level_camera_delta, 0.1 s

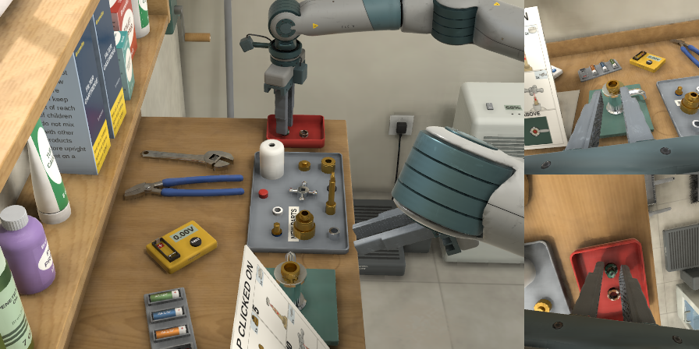R 41 907 1312, 0 100 0, 38 0 93, 24. L 149 765 795, -91 42 4, 4 0 100, 26. Base. Camera 1775, -1 62 78, 100 1 0

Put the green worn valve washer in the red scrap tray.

R500499500500500500500 L500500500 B500500500
